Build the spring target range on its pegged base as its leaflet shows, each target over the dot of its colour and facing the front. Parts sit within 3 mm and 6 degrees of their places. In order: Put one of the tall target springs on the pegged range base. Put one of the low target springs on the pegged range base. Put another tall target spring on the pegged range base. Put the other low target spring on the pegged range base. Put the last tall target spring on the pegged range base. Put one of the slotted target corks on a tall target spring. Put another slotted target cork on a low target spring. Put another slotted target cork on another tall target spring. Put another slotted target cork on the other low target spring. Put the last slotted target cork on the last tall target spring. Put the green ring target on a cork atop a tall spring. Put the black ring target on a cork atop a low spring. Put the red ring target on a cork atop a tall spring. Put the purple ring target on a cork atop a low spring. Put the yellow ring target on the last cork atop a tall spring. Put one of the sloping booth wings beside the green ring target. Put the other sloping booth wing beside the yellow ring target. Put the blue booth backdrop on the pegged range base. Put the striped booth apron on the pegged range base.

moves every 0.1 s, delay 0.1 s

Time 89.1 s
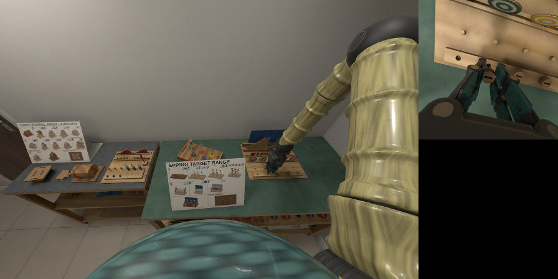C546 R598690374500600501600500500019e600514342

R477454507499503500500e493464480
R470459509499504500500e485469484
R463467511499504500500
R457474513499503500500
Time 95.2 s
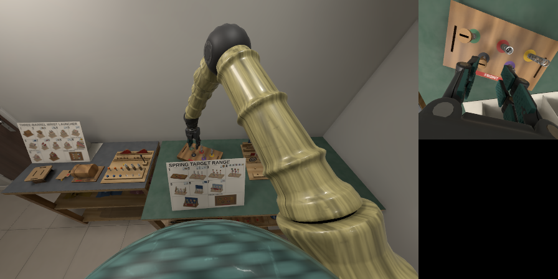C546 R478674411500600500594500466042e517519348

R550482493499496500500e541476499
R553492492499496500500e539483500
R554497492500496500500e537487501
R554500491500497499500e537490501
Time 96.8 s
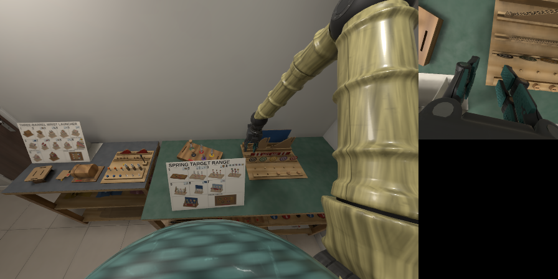C546 R571670396500600500599500488042e588506342

R553504491500497499500
R552506489500496499500
R550510486500496500500
R546517483500497500500
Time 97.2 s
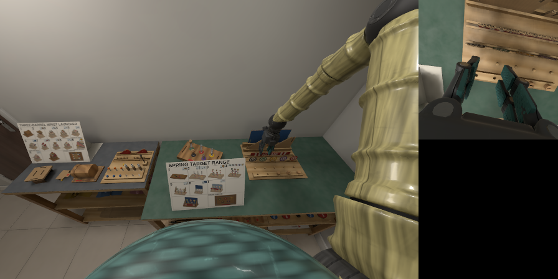C546 R595673392500600500600500494042e606509337

R543525481500496499500
R535532478500495499500e525522500
R527537477500494499500e521526503
R518539476500495499500e511527509
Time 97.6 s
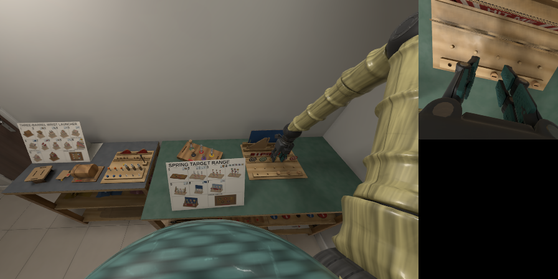C546 R612685383500600500600500501042e617518336

R511537478e503525512
R505528484e498519511
R502518489e498512507
R500508494e498506504
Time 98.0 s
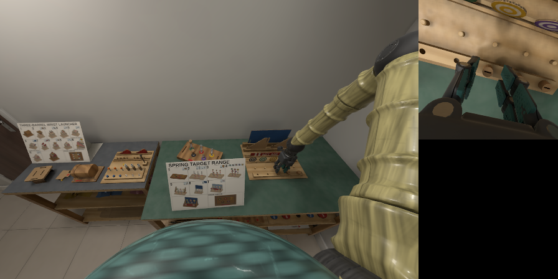C546 R617699375500600500600500504042e619527340

R500501498e498501502
Re499499500
hold
R499501500
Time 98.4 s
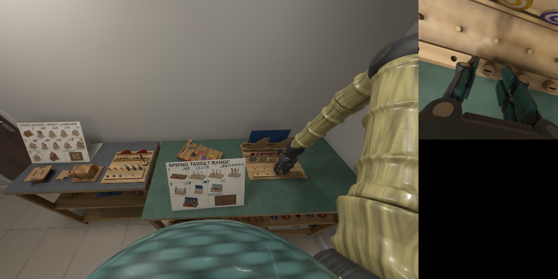C546 R617701374500600500600500504042e618527340

R500506501
R500512501
R499513500
R499509500
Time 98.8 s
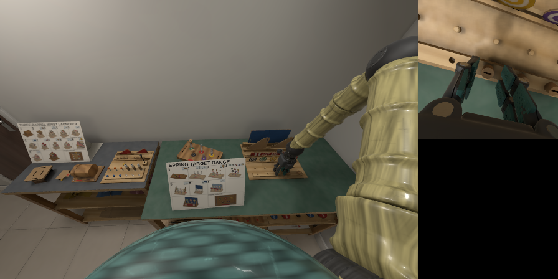C546 R617704374500600500600500504042e618531342

R499504500
hold
hold
R500499500501500500460
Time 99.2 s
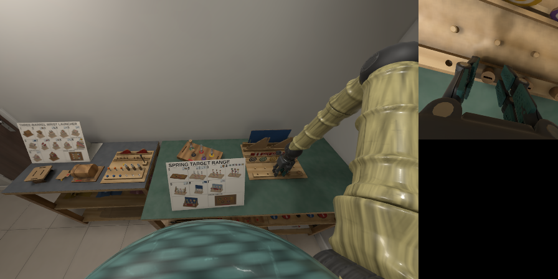C546 R617706375500600500600500504043e618532343

R500499500500500500460
R500499500500500500460
R499500500500500500472
hold
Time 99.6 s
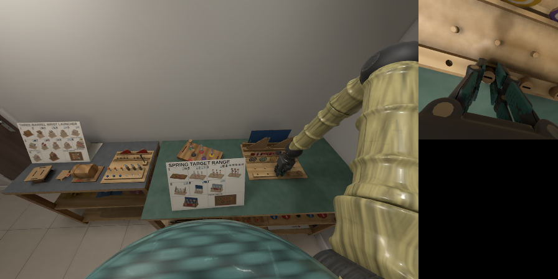C546 R617706375500600500600500504019e618532343

hold
hold
hold
R500490500
R499478501500501500500
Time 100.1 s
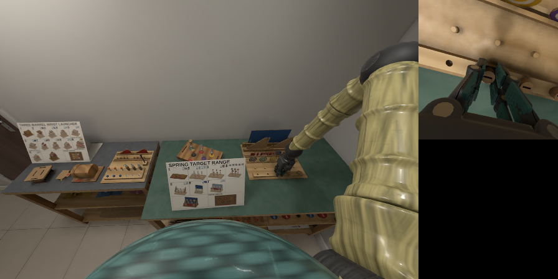C546 R617705374500600500600500504019e618531342

R496465506500502500500
R491456512500503500500
R483453516500504500500
R475456518500504500500
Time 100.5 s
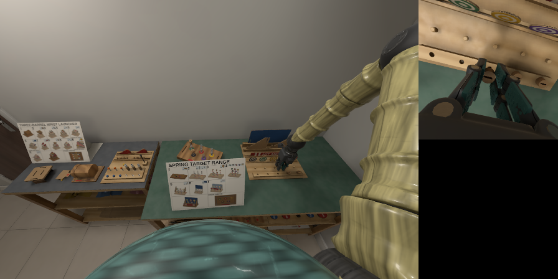C546 R613687379500600501600500499019e616517336

R466463519499504500500
R459471519499505500500
R453479519500505500500
R449486518500504500500
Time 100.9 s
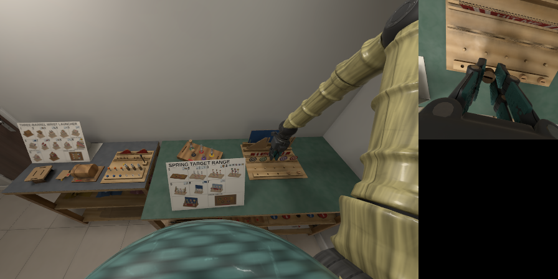C546 R596674387500600500600500492019e602507337

R447491517500504500500e464495512
R447495516500504501500e465499512
R447498515500504501500e462500512
R447498515500504500500e461501512
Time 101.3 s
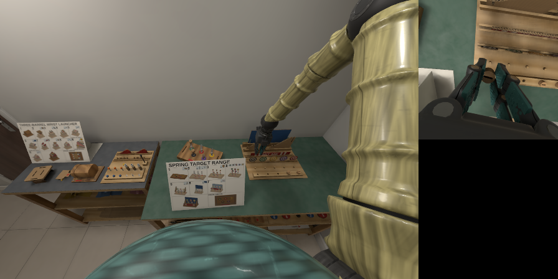C546 R573671394500600500599500486019e584505343

R446497516501504500500
R446497515501504501500
R447498514500504501500
R447497516500505500500
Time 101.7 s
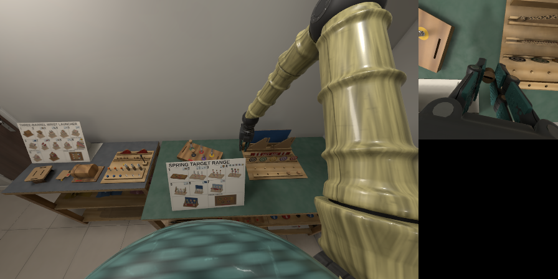C546 R550670401500600500598500480019e567507347

R446498516500505500500
R446498515500504500500
R446497515501504501500
R447497515501504501500e468509503
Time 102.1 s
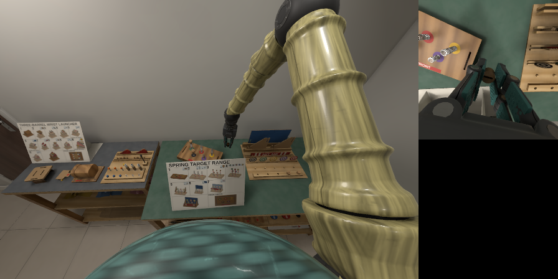C546 R526669408501600500596499473019e548509349

R447498515500504501500
R447500515500504500500
R447503515500504500500
R447508515501504500500
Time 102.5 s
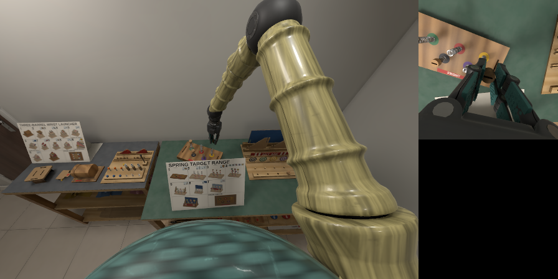C546 R502669415501600499594499467019e533515350

R453516513501505501500
R462521511500505501500
R478522507
R491518503
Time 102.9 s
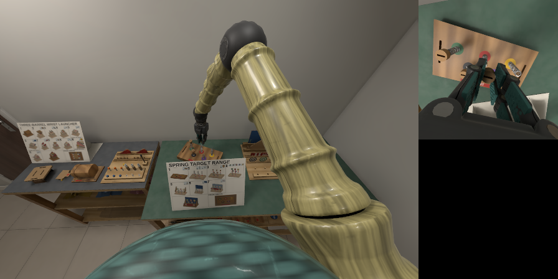C546 R486678419501600499592499461019e520527353

R499509500501500500500
hold
hold
R500500500
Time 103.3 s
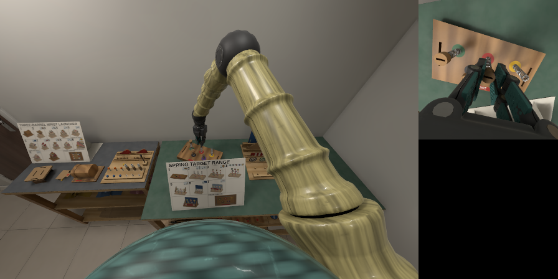C546 R485680420500600500592499461019e519528353

hold
R500502500
R499502500
R499504500
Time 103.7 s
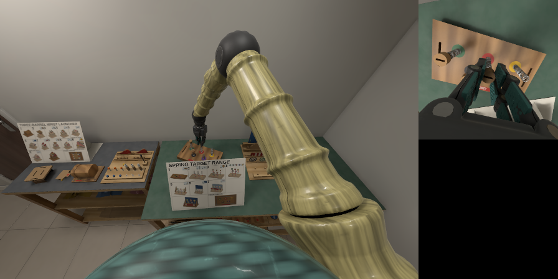C546 R485681420500600500592499461019e519529354

R500505500
R500505500
R500505500
R500505499
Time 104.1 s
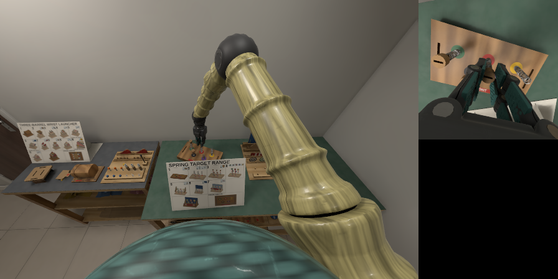C546 R485683420500600499592499461019e519531354

R500505499
R500504500
R500504500
hold
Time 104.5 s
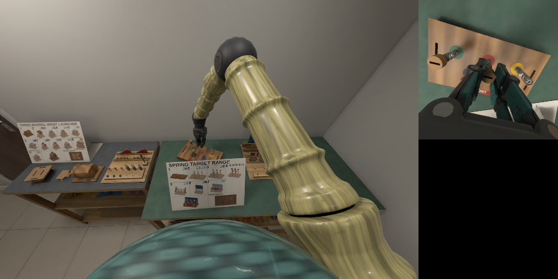C546 R485685420500600499592499461019e519532355

hold
R500501500500500500523
hold
hold
hold
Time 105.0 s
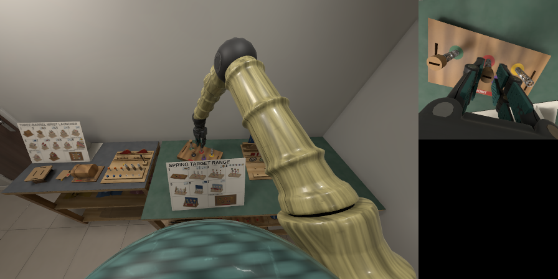C546 R485685420500600500592499461043e519533355

hold
hold
hold
hold
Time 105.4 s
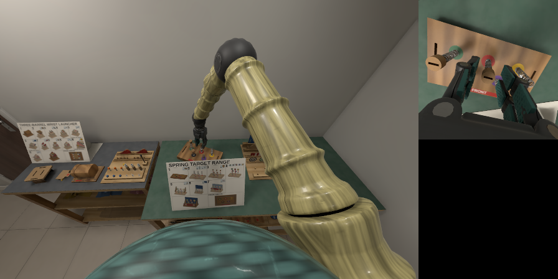C546 R485685420500600500592499461043e519533355

hold
R500490499
R501479499e507483495
R508466498500499500500
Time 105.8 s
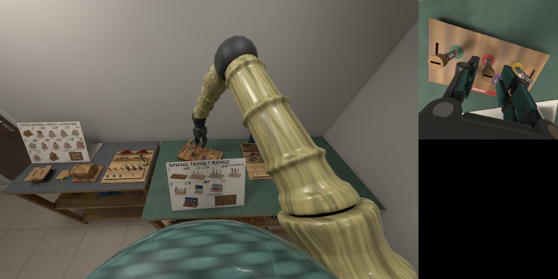C546 R486681420500600500592500461043e520529354

R517461495500497500500
R532466492500496500500
R544477489500496500500
R551488488499496500500
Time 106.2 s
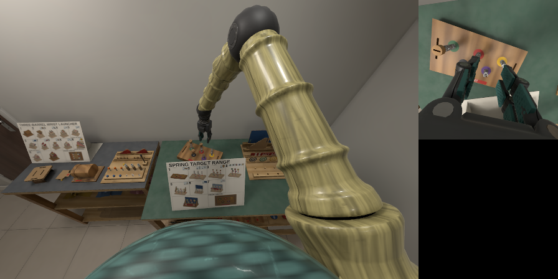C546 R498667417500600501594500466043e530515350

R553496487499496500500
R553501487500496500500
R553503486500496500500e539492500
R553505486499496499500e540495500
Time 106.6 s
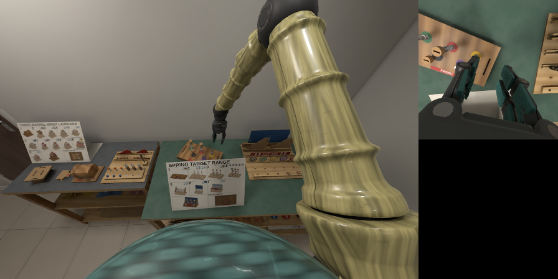C546 R522667411500600500596500472043e547509349

R553505487499497499500
R553505487500497500500
R552505486500496500500
R553505486500496499500
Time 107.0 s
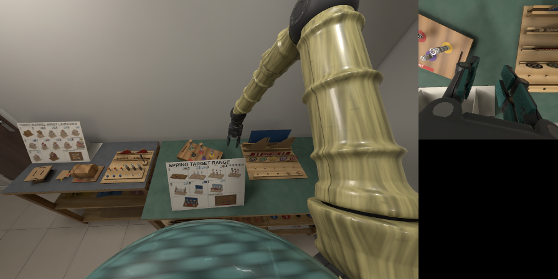C546 R545669405500600500597500477043e564507348

R552505487500496499500
R553505486499496500500
R553505486500496500500
R553505486500496500500
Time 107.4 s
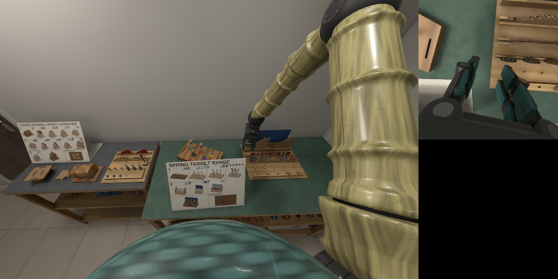C546 R568671399499600500599501484043e582507345

R552505486500497499500e541503490
R552505486500497499500e541504489
R552505486500496500500
R553506486500496500500
